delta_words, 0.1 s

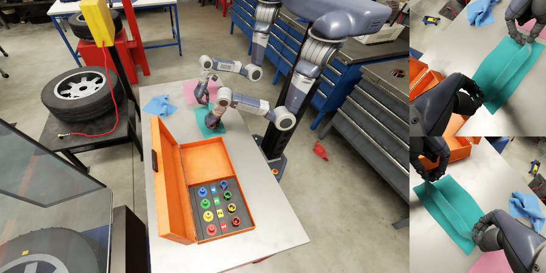R 5 754 897, 40 91 11, -76 39 -52, 0, tips 18 44 123, 24 57 125, 6 54 124, -10 43 56, -22 41 51. L 59 754 695, 40 91 10, 92 -39 -8, 0, tips 16 -45 122, 23 -57 125, 5 -53 123, -10 -43 56, -22 -42 51. Base. Camera 817, -1 77 63, 100 1 0

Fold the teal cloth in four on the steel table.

R left 19 down 15 near 5 tipaway 1 tipright 3t501522490i497487495m499490495r500500500l501499501 L left 18 down 15 near 5 tipaway 1 tipright 3t502480490i498512495m500508496r500500500l501501501 B500500500
